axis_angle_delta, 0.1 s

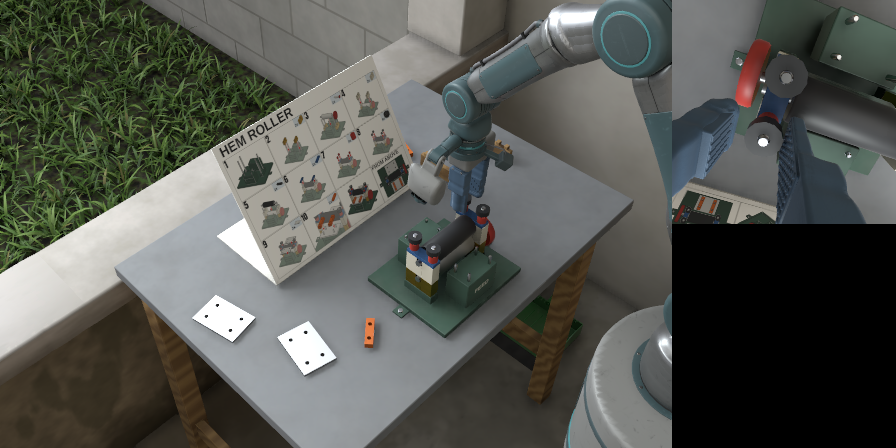R 533 -1 149, 0 0 -100, -15 99 0, 34. Base. Camera -177 817 1189, 56 -42 -72, -62 -78 -3

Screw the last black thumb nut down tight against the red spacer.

position: -0.5 0.1 0.8; rotation: 0.00 -0.01 1.00 18.2; gripper: 3.8
base: 0.0 0.0 0.0
